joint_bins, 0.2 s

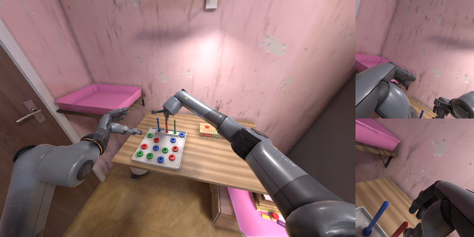R joints 69 28 -47 59 -148 56 -133, 780 -26 168, 27 6 -96, 96 -3 27, 28, tips 17 25 124, 25 69 125, 6 69 125, -13 40 67. L joints 7 29 6 142 -154 63 -106, 520 116 333, 61 -68 -42, -80 -52 -30, 96, tips 17 13 122, 29 -106 124, 6 -107 125, -18 -107 121. Torso joints 631. Camera 137 -12 603, 81 -11 -58, -13 -99 0

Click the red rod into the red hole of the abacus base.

127 124 121 123 125 122 135 73 128 128 128 128 128 128 128 128 128 128 128 128 128 128 128 128 128 128 128 255 128 128 128 128 128 128 128 128 128 128 128 128 128
